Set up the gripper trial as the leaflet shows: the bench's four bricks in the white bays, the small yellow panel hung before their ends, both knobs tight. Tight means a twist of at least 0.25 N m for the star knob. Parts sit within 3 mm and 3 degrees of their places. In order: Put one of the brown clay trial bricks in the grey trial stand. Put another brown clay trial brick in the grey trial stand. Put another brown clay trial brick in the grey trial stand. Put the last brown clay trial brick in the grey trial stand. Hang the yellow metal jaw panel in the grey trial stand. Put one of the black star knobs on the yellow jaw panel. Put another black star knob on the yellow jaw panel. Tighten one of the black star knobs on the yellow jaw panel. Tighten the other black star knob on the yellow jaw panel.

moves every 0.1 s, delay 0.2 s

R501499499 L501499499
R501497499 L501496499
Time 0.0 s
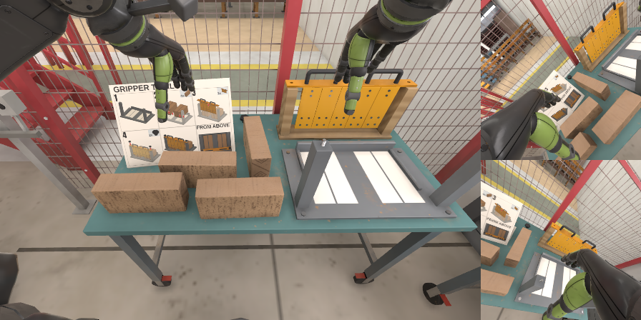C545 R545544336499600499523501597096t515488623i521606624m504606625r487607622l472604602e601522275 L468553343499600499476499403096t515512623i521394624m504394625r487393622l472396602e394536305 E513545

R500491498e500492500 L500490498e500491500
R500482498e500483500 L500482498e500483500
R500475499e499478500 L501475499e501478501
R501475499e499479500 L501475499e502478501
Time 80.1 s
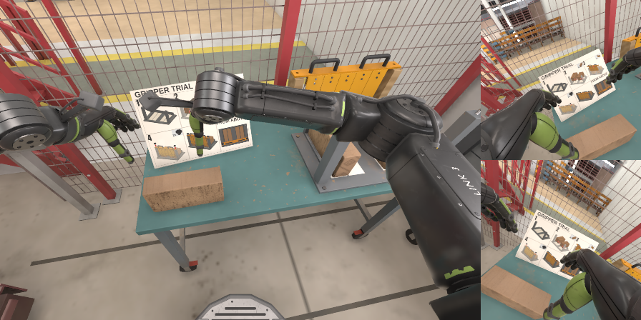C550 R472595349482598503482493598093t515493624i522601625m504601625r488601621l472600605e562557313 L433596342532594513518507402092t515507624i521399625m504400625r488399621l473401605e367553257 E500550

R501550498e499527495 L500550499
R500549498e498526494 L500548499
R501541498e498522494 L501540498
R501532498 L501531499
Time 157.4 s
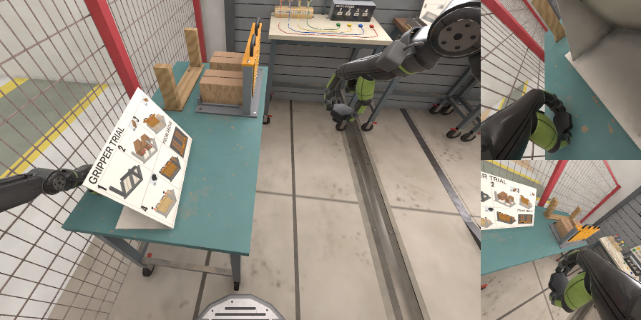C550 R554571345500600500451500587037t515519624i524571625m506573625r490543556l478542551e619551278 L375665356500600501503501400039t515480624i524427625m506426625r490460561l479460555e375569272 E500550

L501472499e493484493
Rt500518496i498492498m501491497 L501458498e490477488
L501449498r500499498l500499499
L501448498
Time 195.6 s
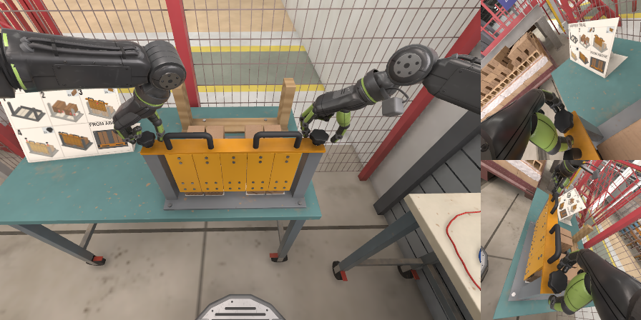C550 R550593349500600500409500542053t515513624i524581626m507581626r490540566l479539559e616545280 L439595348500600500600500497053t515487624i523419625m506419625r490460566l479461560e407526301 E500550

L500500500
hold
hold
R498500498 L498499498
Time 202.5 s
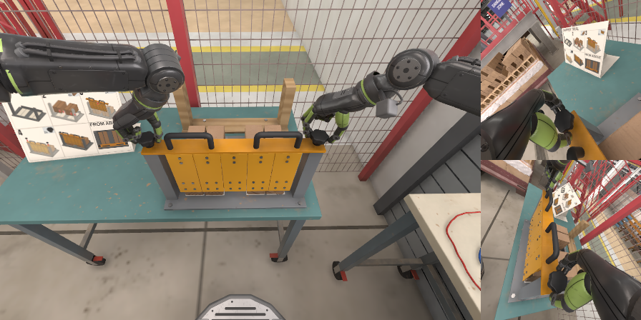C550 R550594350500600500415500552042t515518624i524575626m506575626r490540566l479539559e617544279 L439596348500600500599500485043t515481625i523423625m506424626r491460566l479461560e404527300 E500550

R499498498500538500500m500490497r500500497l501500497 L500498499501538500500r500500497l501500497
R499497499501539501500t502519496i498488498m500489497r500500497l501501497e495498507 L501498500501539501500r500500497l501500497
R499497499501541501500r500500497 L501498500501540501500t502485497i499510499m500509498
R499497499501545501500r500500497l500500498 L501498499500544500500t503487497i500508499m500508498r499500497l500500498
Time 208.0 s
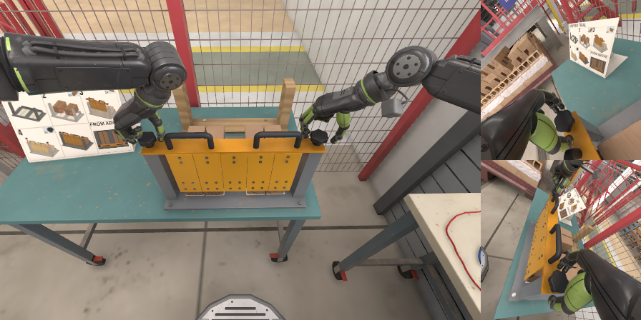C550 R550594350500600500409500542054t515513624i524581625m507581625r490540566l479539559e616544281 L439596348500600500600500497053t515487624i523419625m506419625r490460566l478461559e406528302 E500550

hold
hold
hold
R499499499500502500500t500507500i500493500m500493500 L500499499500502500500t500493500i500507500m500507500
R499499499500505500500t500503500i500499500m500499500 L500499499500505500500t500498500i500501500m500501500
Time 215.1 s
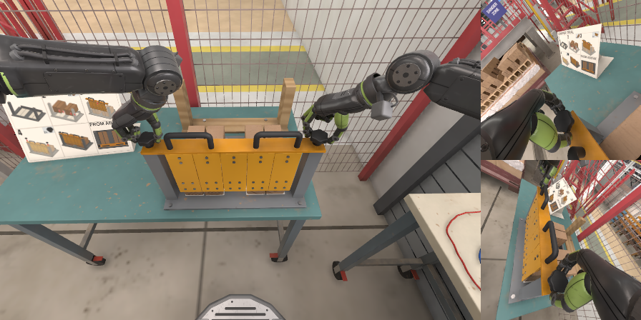C550 R550594349500600500420500560042t515519624i524576626m506576625r490541565l478539559e618544278 L439596348500600500597500477042t515481624i523424626m506423625r490460566l479461559e404527300 E500550

R499498499501539501500t503517496i498492498m500492498r500500497l501501497 L499499499501539500500t501484497i499507499m500508498r500500497l500500497
R498497499501539501500t503519496i499490498m500491498 L500499499501539501500t501481495i499509498m500509497l501500497
R498497500501541500500t503520496i499488498m500490498r500500497l501500497 L499499499500541501500i499508499r500500497
R498497500500547500500r500500497l500500498 L499498500500547500500t501481495i499510498m500511497r500500497l501499497e469509469
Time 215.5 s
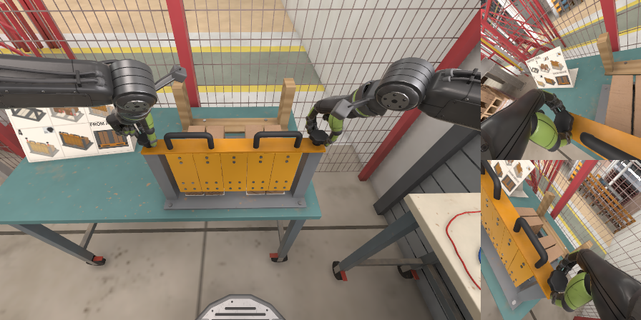C550 R550594350500600500464500593039t514521624i524575626m506575625r490541564l479539557e618541277 L438596348500600500570500428039t516479624i524425625m506425625r490460564l479461558e394526293 E500550

R498497500501550501500l500500498 L499498500500549500500
R498497500501547501500t504520495r500500497l500500498e470491530 L499498499501546500500r500500497l500500498
R499497500501543500500 L499498499501543500500i499509499m500510498r500499497l500500498
R499497500500540500500r500501497l500501498 L500498499501540500500
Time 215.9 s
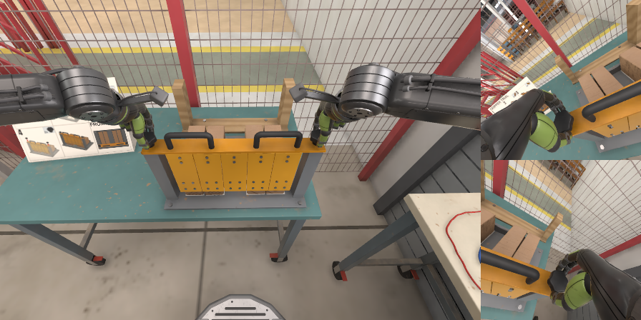C550 R550594350500600500532500595038t514521624i524574626m506574625r490541561l479540554e611538286 L439596348500600499508499400038t516479624i524426625m506425625r490460561l479460555e381531280 E500550

R499497500500538500500e470498523 L500498499500537500500r500499497l500499498
R500497500500537500500e469492520 L500499500500536500500
R500497500500536500500r499501498l500501499e468483516 L500499500501536501500e499512503
R500498500500537500500e466477513 L500498500501537501500t499480495r500499499l500499499e500521508
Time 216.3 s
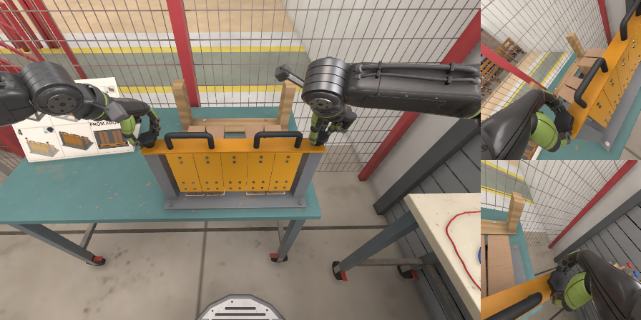C550 R550594350500600500579500561038t514521624i524574626m506574625r490541558l478541552e599536297 L439596348500600499451499413038t517479624i524426625m506426625r490459557l478459552e375535272 E500550

R500498500500538500500e464477511 L500499499500538500500e503526513
R500497500500530500500e472483507 L501499499500530500500
R501497500500515500500 L501498499500515500500
R501497499t506520495r500501500 Le502504504
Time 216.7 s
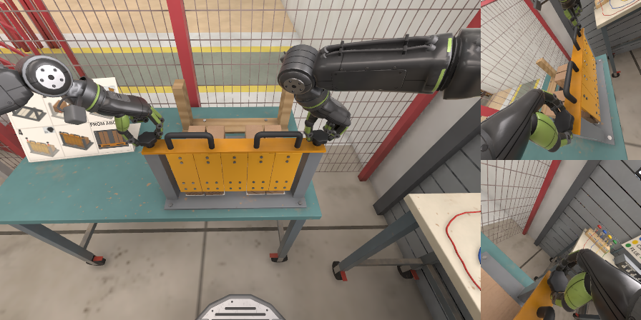C550 R550594350500600500599500512038t514521624i524574626m506574625r490542556l478541551e586528303 L439596348501600500413501450038t517479624i524426625m506426625r490458556l478458551e375543275 E500550

hold
hold
hold
R501499499
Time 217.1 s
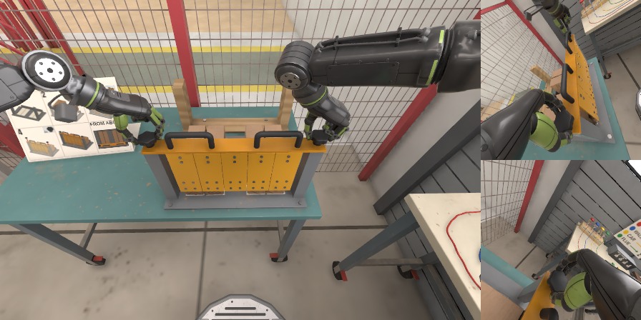C550 R550594349500600500600500504038t515521624i524574626m506574625r490543556l478541551e582526303 L439596348501600500410501457038t517479624i524426625m506426626r490458556l478458551e376545276 E500550

hold
Lt498480495r499499499
hold
R501499499500499500500t502513498i499493499m500495499 Lt498488498i499506499m500506499r500499500
R501498500500498500500t500502500i500499500m500499500 L501499499500498500500t500498500i500501500m500501500r501501500
R500497500499495500500t500498500i500502500m500502500 L501499499500494500500t501502500i500498500m500498500
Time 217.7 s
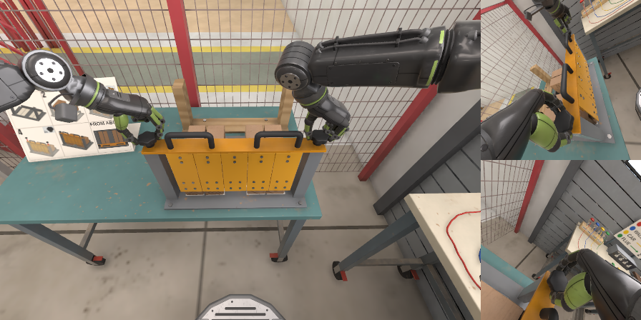C550 R550594349500600501600500505038t516521624i524574626m506574625r490543556l478541551e583526303 L439596348501600500410501457038t516479624i524426625m506425626r490457556l478458551e376545277 E500550

R500498500499488500500t500497500i500504500m500504500 L500499499500488501500t501503500i500496500m500496500
R500499499499480500500t500493500i500507500m500507500r500499501l500499501 L500499499500481500500t500506500i500493500m500494500r500500502l500501501
R500499498499471500500m500507500r500498504l500499504 L501499498500471500500t499506500i500494500r500500504
R501498498500465500500i500502500m500503500r500499503l500499503 L501499498500465500500i500498500r499499505l501502505
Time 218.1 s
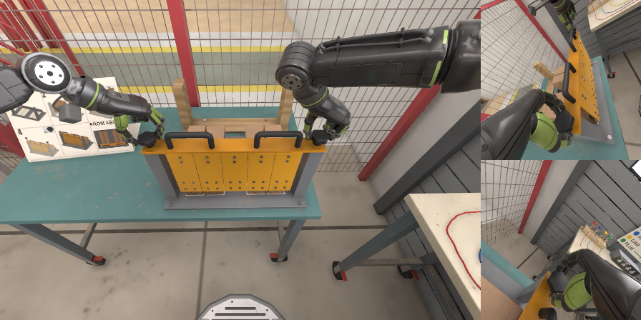C550 R550594350501600500599499514043t516518625i524577626m506576626r490543556l478541551e584526303 L439596348500600500414500448043t517481624i524423626m506423626r491458556l478458551e375545275 E500550

R501499498500462500500t500499500r500499506l501499506e527496483 L502498498500462500500t499502500m500500499r499501506l501501504
R501500498499461500500m501499500r500499505 L503499498500461499500r499500504
R501499499499461500500r500499505l501499504 L502499499500461499500r500500502l500500502
R501499499500458500500r500500502e533506476 L501499500500458499500r500500502
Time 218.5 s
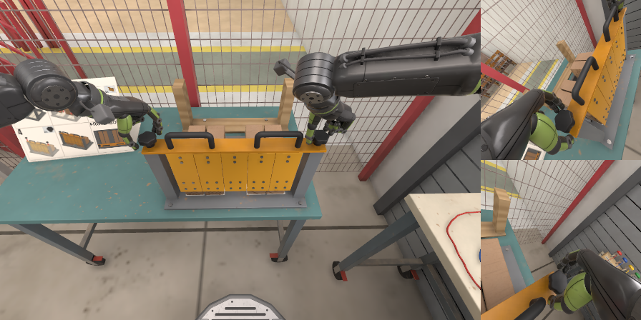C550 R550594350501600500580499560054t515512625i524581626m506582626r490541561l478540555e593524297 L438596348499600500449500414053t516487624i524419626m506419626r490458562l479460555e374542272 E500550

R501499499500454500500r500500502 L502499500500453500500l500500502
R502499498499453500500 L502499499500452500500
R502500498499454500500e528512474 L502499499500453500500r500501501l500500502e528490535
R502500498500456501500 L501499499499455500500
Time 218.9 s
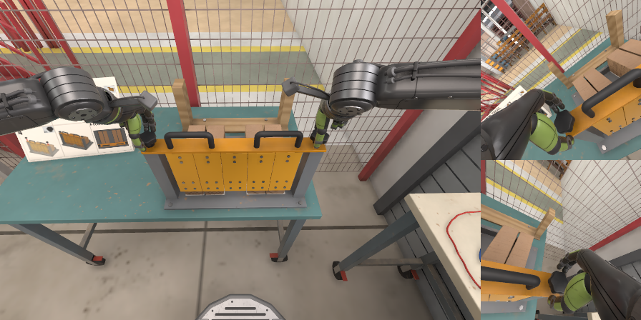C550 R550593350501600500520500598053t515513625i524581626m507581626r490540566l479539559e610528284 L439596348500600500519500402053t515487624i524419626m506419625r490459565l478460558e380539282 E500550

R501500499500460501500 L500499499499459500500r500501501
R500500499499463500500 L500500498499462500500e528497526
R500499500499465500500 L500500498499464500500e529493523
R500499500500464500500e503519503 L500500499499464500500e529486519
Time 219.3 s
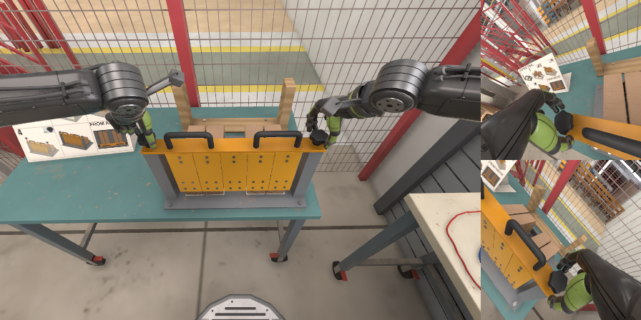C550 R550594350501600500463500593053t515513625i524581626m507581626r490540566l479539559e616532278 L438596348500600501569500428053t515487624i524419626m506419625r490460566l478460559e389537292 E500550

R500499499500463500500e501530508 L500499499500462499500e531479516
R501500498500464500500e497531512 L500498499500464499500e530479513
R500500498500476500500 L500498499500477500500e521486508
R499499499500490500500 L500498499500491500500
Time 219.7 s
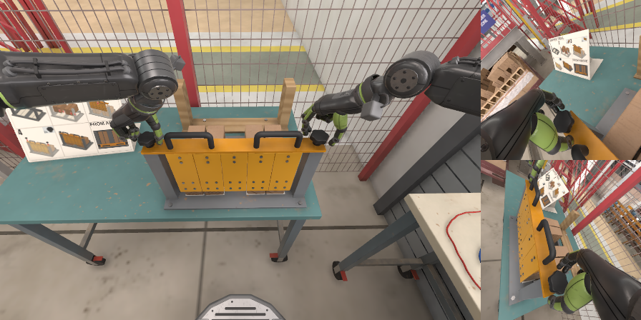C550 R550594350501600500417500555053t515513625i524581626m507581626r490540566l479539559e617543279 L438596348500600501598500482053t515487624i524419626m506419625r490460566l478460559e404529301 E500550

L499499498
hold
hold
hold
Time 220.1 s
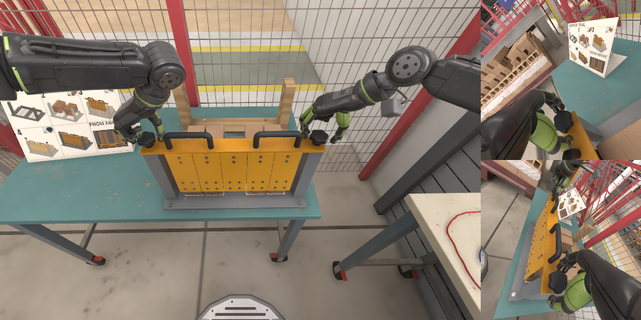C550 R550594349500600500409500542053t515513625i524581626m507581626r490540566l479539559e616544280 L439596348500600500600500497053t515487624i524419626m506419625r490460566l478460559e406528301 E500550

R500499499500502500500t500510500i500489500m500489500 L500499499500502500500t500489500i500511500m500510500
R500499499500505500500t500504499i499498499m500498499 L499499499500505500500t500496500i500502500m500501500
R499499499500511500500t500511499i499495499m499495499r500500498l500500498 L499499499500510500500t500490499i499505499m500504499r500500498l501500499
R499499499501517500500t500500499i499497499r500501500l500500501 L500499499500517500500t501486497i499506498m500505498r500500497l501500497
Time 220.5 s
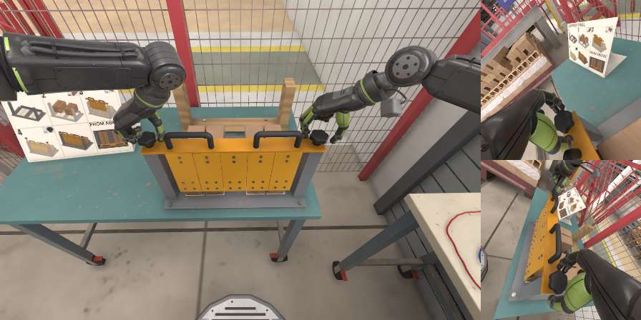C550 R550594349500600500410500543049t515515625i524579626m507579626r490540566l479539559e616544280 L439596348500600500600500496049t515485624i524421626m506421625r490460566l478460559e406528301 E500550

R499498498501526500500t500508499i500492499m500494499r500500499l500500499 L499499498500526501500t501480496i499511498m500510498
R499498498501534500500t502515497i499490498m500492498r500500497l501501498 L499499498501534501500m500510498r500500497l501500498
R499497499501537500500t502520496i499488498m500490498r500500497 L499498499501537500500t500482496i499510499r500500497l501499498e477497482
R499497499500538500500r500500497l501501497 L499498499500538500500l501500498
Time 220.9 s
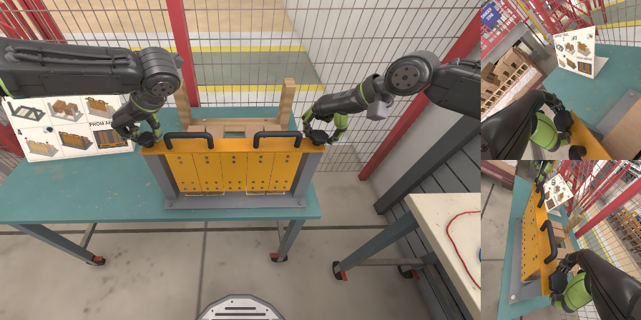C550 R550594349500600500424500565041t515519624i524575625m506575625r490541565l478539559e618542278 L438596348500600500595500470039t516478624i524425625m506424624r490460563l479460557e401527299 E500550

R499497499501539501500m500489497r500500497 L499498499500539501500r500500497l500500498
R499497499501542501500t503518496l500500498 L499499499500541500500l500500498e471507474
R499497499501547501500t503516496i498490498m500490497r500500497l500500498 L499499499500546500500
R499496499501550500500t503518496i498489498m499490497l500500498 L499498499501549500500r500499498l500499498
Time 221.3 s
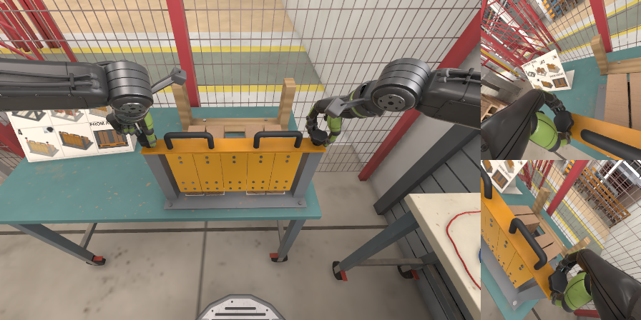C550 R550594349501600500471500596038t514521624i524574625m506575625r490540562l479540555e617539278 L439596348500600500564500423038t516479624i523426625m506425625r490460560l479460554e390528290 E500550

R499496500501547500500r500501497l500501498 L499498499501547500500e476512471
R499497500501543500500l500501498 L499498500501543500500
R500497499501540500500e469494525 L499498500501540501500r500499498l500499499
R500497499500539500500r500501499l500501499 L500499500501538501500
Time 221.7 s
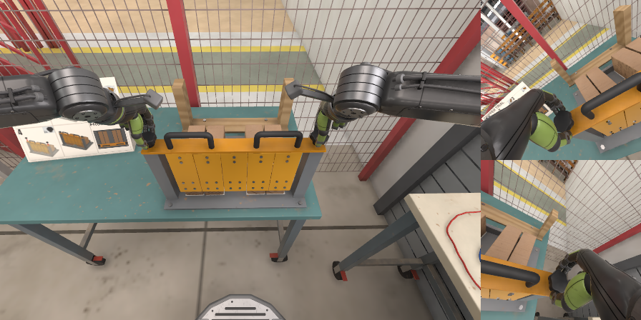C550 R550594349500600500540500592038t515521624i524574625m506574625r490540558l479540553e608536289 L439596348500600499499499400038t516479624i523426625m506425625r490459558l478459552e378533277 E500550

R500497499500537500500e471497520 L500498500500536500500
R500497499500536500500e470490516 L500498500500535500500r500498499e498514503
R500497499500536500500r499501499e468481513 L500498500500536500500e500522508
R500497498500537500500e466478510 L500498499500537500500e503526515
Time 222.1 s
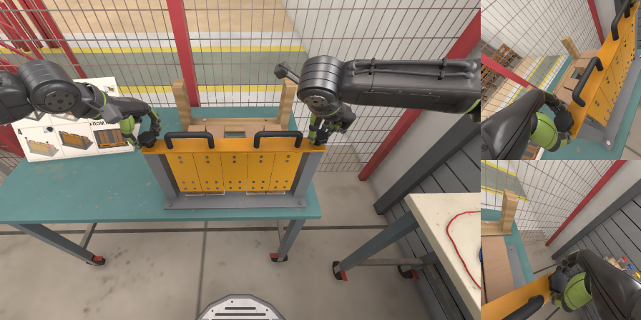C550 R550594350500600500584500555038t515521624i524574626m506574625r490542557l478542551e595535299 L439596348499600500444499417038t516479624i524426625m506425625r490459556l478458551e375536272 E500550

R500497499500530500500e473483507 L501499499500530499500
R501497498500514500500 L501498499500515499500t498481495
R501497498 L501498499
hold
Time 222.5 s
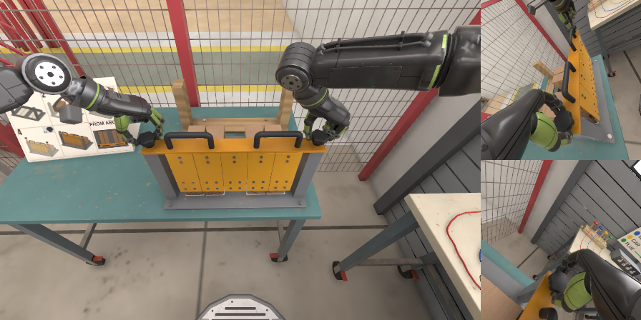C550 R550594349500600500600500507038t515521624i524574626m506574625r490542556l478542551e583527303 L439596348500600501411500454038t517479624i524426625m506426625r490457556l478458551e375545275 E500550

hold
R501499499500500500500
Lt497481495
hold
hold
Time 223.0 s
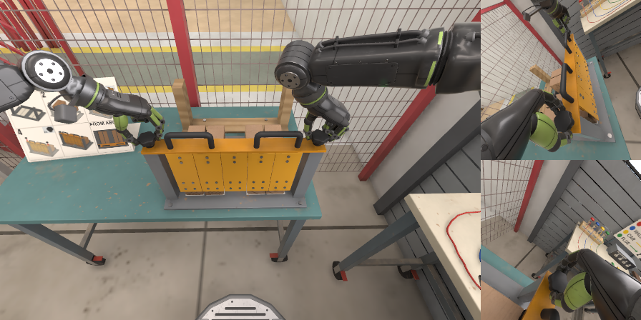C550 R550594350500600500600500504038t516521624i524574626m506574625r490542556l478542551e583527303 L439596348500600501409500458038t517479624i524426625m506425625r490457556l478458551e375545276 E500550

R500498498500498500500t500511498i499493499m500494499 L501498499499498500500t498489498i500506499m500505499
R500497498501495499500t500502500i500499500m500499500 L501499499499495500500t500498500i500501500m500501500
R500497499501490499500t500498500i500502500m500502500 L501499499500489500500t501502500i500498500m500498500
R500498499500483500500t500496500i500504500m500504500 L501499499500483499500t501503500i499496500m500496500
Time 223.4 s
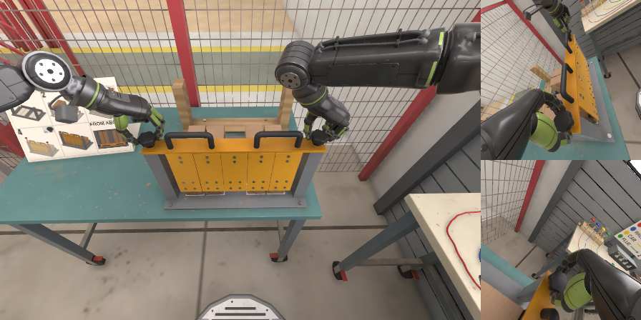C550 R550594350500600500600500506039t516520624i524574626m506574625r490542556l478542551e583527303 L439596348500600501410500456039t516479624i524425625m507425625r490457556l478458551e375545276 E500550

R500498498499474500500t499494500i500507500m500506500r500499501l500499501 L501499498499474499500t500507500i499493500m500494500r500501501l500501501
R500499499500466500500t499494500m500506500r501497503l500500503 L501499498499466500500t499507500m500496500r500501502l500500503
R501499499500463500500t499496500i500503500m500503500r500498506l500499504e524496485 L502499498499463500500t499505500i500498500r500502506l500501504
R502499498500462500500 L503499498500461499500t499501500r500501504
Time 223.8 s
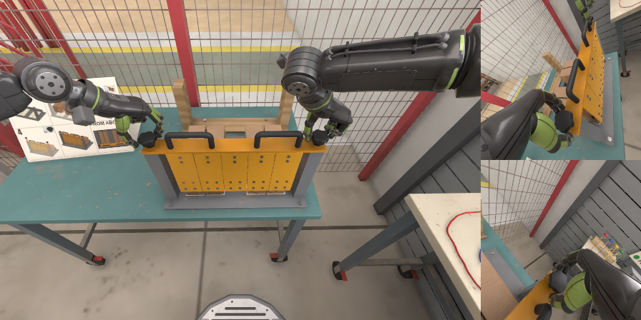C550 R550594350501600500593500537050t516515624i524580626m506580626r490542557l478541552e587526301 L439596348500600500429500430050t516485624i523420626m507420625r490458556l478459552e374544273 E500550

R502499498500461500500i500499500m500499500r500500503l501497504 L502498499500460499500l501502505
R501499499500459500500r500500502l501498503e530504478 L501499499500459500500r500502503l501502503
R501500499499455500500r500500502l501499503 L501499500500455500500r500502503l501501503
R501500498499453500500r500500502 L502499500500452500500r500501503
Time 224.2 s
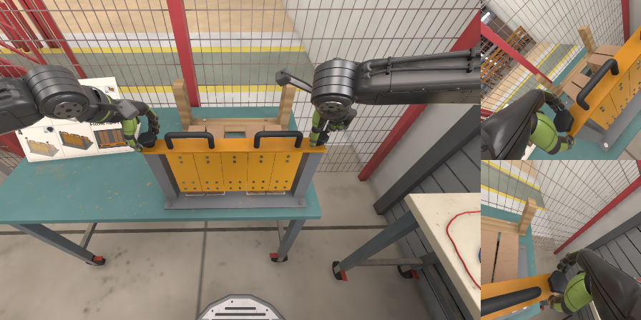C550 R550594350501600500557499582054t515512624i524581626m506581626r490540562l478539557e599525294 L439596348500600500480500402053t515487624i523419626m507419625r490459561l478460557e374542273 E500550

R502500498500454500500r500500502l500500502 L502498500500452500500l500500501e527490535
R502499499500455500500r500500502 L501499499500454500500r500499502l500500501
R501499499499458500500 L500499499499458500500
R501500499499461500500 L500500498499461500500e529496527
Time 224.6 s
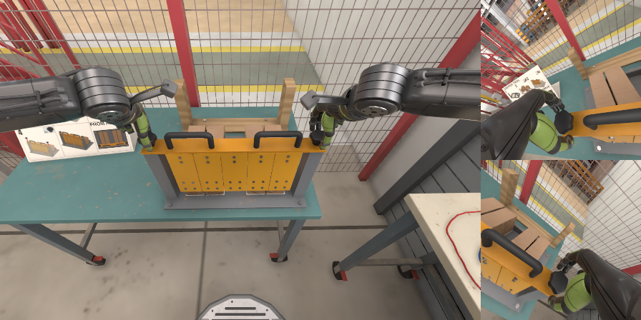C550 R550594350501600500491500600054t515512624i524581626m506581626r490540565l478539559e612530282 L439596348501600501547501412053t515487624i523419626m507419625r491461564l479461559e382539285 E500550

R500499500500464501500 L500500498499463500500
R500499500500465501500 L500500498499463500500e529488520
R500499499500464500500e500523507 L501499498499463499500e531478517
R500500499499462500500e497531513 L500498499500463500500e532476514
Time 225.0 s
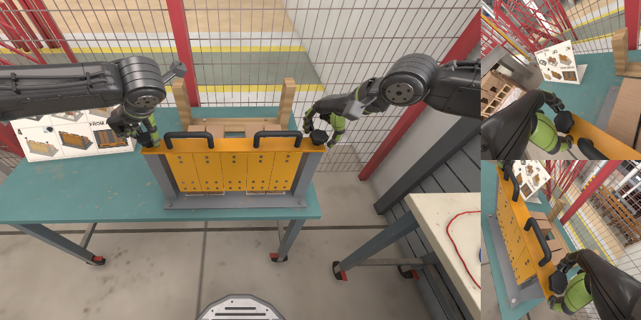C550 R550594350500600500438500578054t515512624i524581626m506581626r490540566l478539560e617534277 L438596348500600501588500452053t515487624i523419626m507419625r491460566l479461560e394537296 E500550

R501500499499472500500 L500499499500472500500e524484510
R500499499500487500500e497512506 L500499500500487500500
R499498498501497500500 Lt500502500
hold
